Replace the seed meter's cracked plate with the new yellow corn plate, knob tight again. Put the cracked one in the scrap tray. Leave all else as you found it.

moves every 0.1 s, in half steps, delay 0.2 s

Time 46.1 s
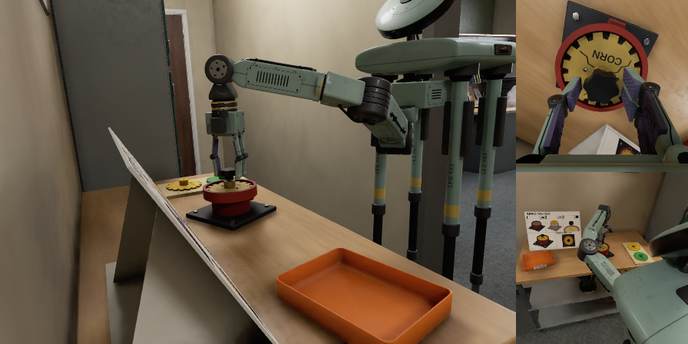C513 R480548471500600500588500453053e568510468

R500502500500618500500
R500500500500620500500e495512498
R500500500500616500500
R500500500500616500500e495512498
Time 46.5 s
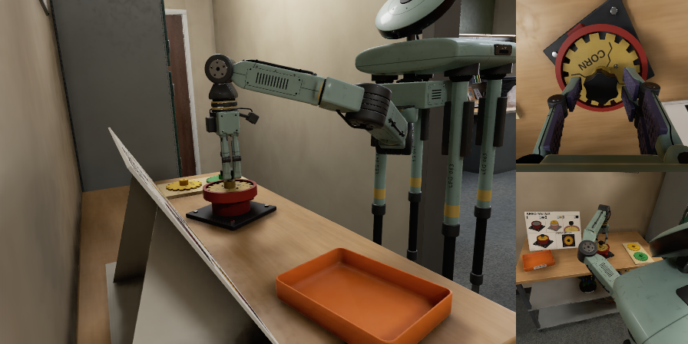C513 R480548471500600500521500402053e567514467

R500502500500618500500
R500500500498616501500e497506499
R500500500500618500500
R500500500500620500500e503494501
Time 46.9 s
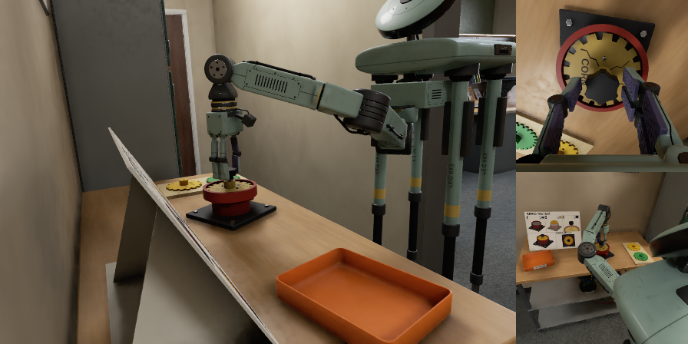C513 R480549471500600500439500421053e566517466

R500500500500618500500e505486502
R500498500498620501500
R500500500500620500500e497506499
R500502500500620500500
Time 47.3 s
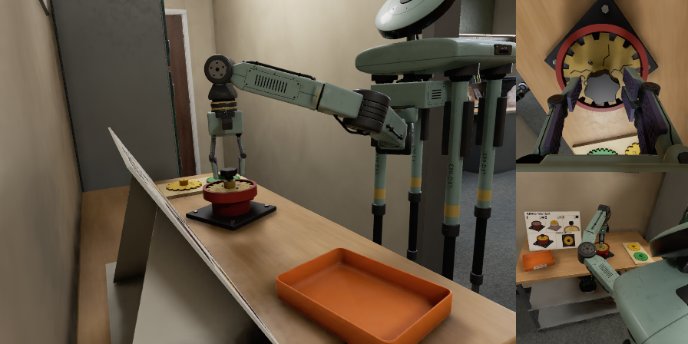C513 R480549471500600500400500495053e566516466

R500500500500616500500e499508498
R500500500500610500460
R500500500500572500460
R500500500500526500460
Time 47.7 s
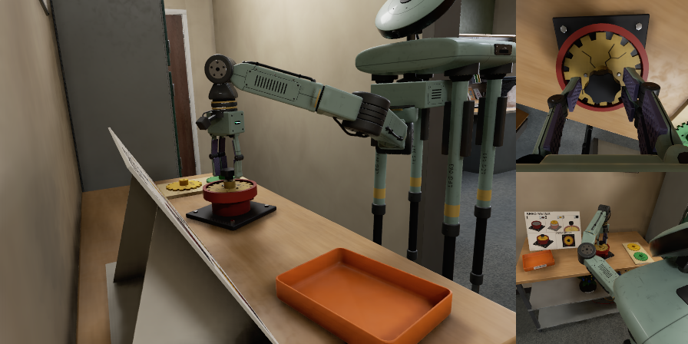C513 R480549471500600500432500573053e565518466

R500500500500504500460
R500500500500500500460
hold
hold
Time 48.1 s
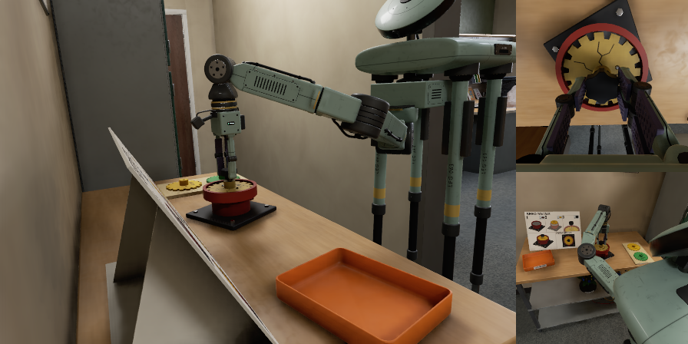C513 R480549471500600500459500591040e565519466

hold
R500500500500492500500e505488502
R500500500500450500500e511468506
R499500498500406500500
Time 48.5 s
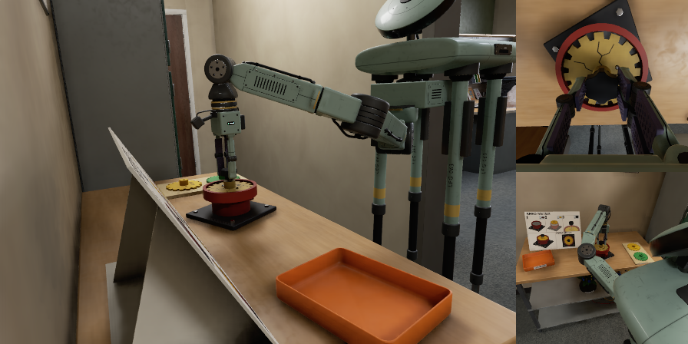C513 R480549471500600500459500591039e565519466

R499500498500384500500e506480504
R499500498500382500500
R500500500500382500500e506482504
R500500500500380500500
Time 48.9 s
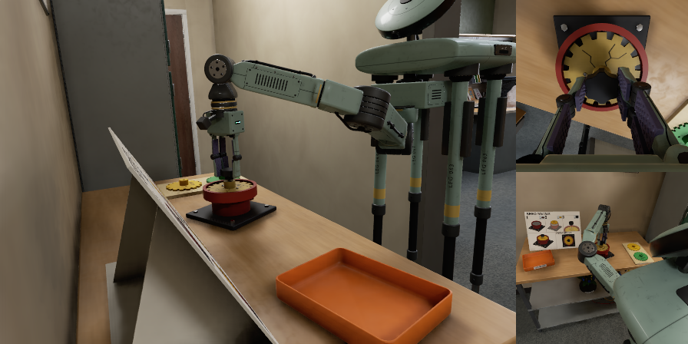C513 R480549471500600500416500554039e567514467

R500500500500380500500
R502500499500380500500
R502500499500380500500e503488503
R502500499500382500500
